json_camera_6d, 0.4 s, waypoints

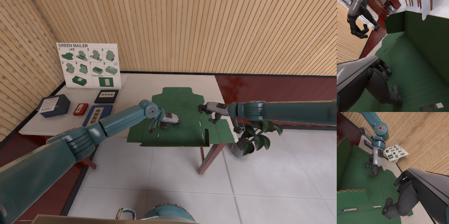R 186 25 626, -25 46 85, -75 -65 13, 26, tips 16 18 106, 16 75 108, 6 43 74. L 13 88 697, -2 58 82, -96 21 -17, 22, tips 15 -21 105, 17 -72 106, 6 -43 72. Base. Head 3 49. Camera 1359, 0 -66 -75
{"right": {"position": [0.186, 0.025, 0.626], "rotation": [-0.616, 0.600, -0.510, -0.746, -0.653, 0.134], "gripper": 0.026, "thumb": [0.016, 0.018, 0.106], "index": [0.016, 0.075, 0.108], "middle": [0.006, 0.043, 0.074]}, "left": {"position": [0.013, 0.088, 0.697], "rotation": [0.265, 0.791, -0.551, -0.964, 0.207, -0.168], "gripper": 0.022, "thumb": [0.015, -0.021, 0.105], "index": [0.017, -0.072, 0.106], "middle": [0.006, -0.043, 0.072]}, "base": [0.000, 0.000, 0.000], "head": [0.050, 0.851]}

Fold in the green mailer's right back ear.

{"right": {"position": [0.237, -0.003, 0.701], "rotation": [-0.680, 0.583, -0.445, -0.723, -0.634, 0.274], "gripper": 0.026, "thumb": [0.016, 0.018, 0.106], "index": [0.016, 0.075, 0.108], "middle": [0.006, 0.044, 0.074]}, "left": {"position": [0.010, 0.099, 0.704], "rotation": [0.264, 0.787, -0.557, -0.964, 0.201, -0.173], "gripper": 0.025, "thumb": [0.016, -0.019, 0.106], "index": [0.017, -0.074, 0.108], "middle": [0.006, -0.044, 0.072]}, "base": [0.000, 0.000, 0.000], "head": [0.049, 0.850]}
